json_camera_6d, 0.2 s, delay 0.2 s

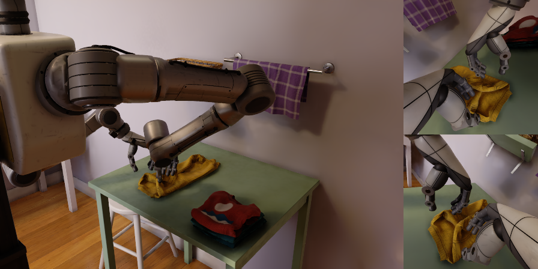R -141 146 1226, -9 92 39, 29 -35 89, 39, tips 14 23 134, 25 78 135, 7 79 136, -11 79 131. L -221 123 1285, 3 96 28, -94 12 -32, 40, tips 14 -23 134, 25 -78 135, 7 -79 136, -11 -79 131. Base. Camera 662, 0 -93 -36
{"right": {"position": [-0.141, 0.146, 1.226], "rotation": [-0.953, -0.195, 0.232, 0.288, -0.353, 0.890], "gripper": 0.039, "thumb": [0.014, 0.023, 0.134], "index": [0.025, 0.078, 0.135], "middle": [0.007, 0.079, 0.136], "ring": [-0.011, 0.079, 0.131]}, "left": {"position": [-0.221, 0.123, 1.285], "rotation": [0.344, 0.251, -0.905, -0.939, 0.119, -0.324], "gripper": 0.040, "thumb": [0.014, -0.023, 0.134], "index": [0.025, -0.078, 0.135], "middle": [0.007, -0.079, 0.136], "ring": [-0.011, -0.079, 0.131]}, "base": [0.000, 0.000, 0.000]}

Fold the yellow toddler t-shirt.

{"right": {"position": [-0.147, 0.159, 1.228], "rotation": [-0.954, -0.200, 0.222, 0.282, -0.354, 0.892], "gripper": 0.039, "thumb": [0.014, 0.023, 0.134], "index": [0.025, 0.078, 0.135], "middle": [0.006, 0.078, 0.135], "ring": [-0.011, 0.079, 0.131]}, "left": {"position": [-0.219, 0.137, 1.286], "rotation": [0.401, 0.243, -0.884, -0.916, 0.139, -0.377], "gripper": 0.040, "thumb": [0.014, -0.022, 0.134], "index": [0.025, -0.079, 0.135], "middle": [0.007, -0.078, 0.136], "ring": [-0.011, -0.079, 0.131]}, "base": [0.000, 0.000, 0.000]}
